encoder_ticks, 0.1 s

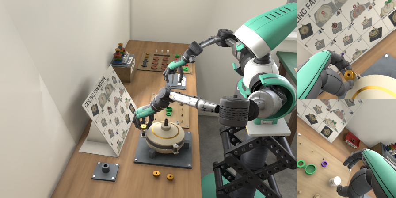R joints 98 75 -85 136 62 -76 63, 443 -208 150, 0 1 -100, 100 1 0, 51, tips 15 14 124, 23 80 125, 6 80 125, -10 40 66, -22 39 60. L joints 123 52 -123 108 69 -49 57, 567 186 104, 0 2 -100, -99 15 0, 18, tips 15 -30 124, 24 -65 125, 6 -61 125, -10 -41 57, -22 -40 52. Torso joints 233. Base. Camera 455 1283 926, 7 -85 -52, -99 -10 3
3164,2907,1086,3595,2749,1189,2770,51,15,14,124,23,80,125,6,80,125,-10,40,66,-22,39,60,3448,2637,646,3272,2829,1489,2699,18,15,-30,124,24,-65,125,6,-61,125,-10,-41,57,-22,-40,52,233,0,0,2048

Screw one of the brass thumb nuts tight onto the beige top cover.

3164,2909,1086,3597,2748,1189,2770,51,15,14,124,23,80,125,6,79,125,-10,40,66,-22,39,59,3418,2673,674,3224,3026,1582,2301,3,17,-45,119,22,-53,122,6,-52,121,-10,-41,57,-21,-40,52,233,0,0,2048
